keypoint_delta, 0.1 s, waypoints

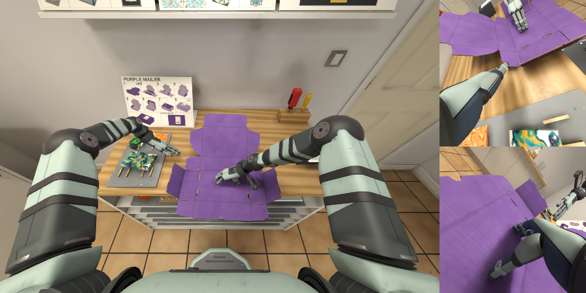R 39 660 323, -4 100 1, -100 -4 5, 81, tips 13 -13 102, 18 90 104, 4 88 104, -10 91 102. L -291 600 429, -15 95 -29, -93 -23 -29, 25, tips 47 -87 62, 23 -121 81, 4 -129 85, -15 -122 81. Base. Head 0 50. Camera 1521, 0 77 64, 100 0 0

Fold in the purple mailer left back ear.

R501513500505499497505503497t500506502i500500500m498504502r500500500 L533532511505501502496498499t500500500i500500500m499500499r500501500 B500500500 E501500
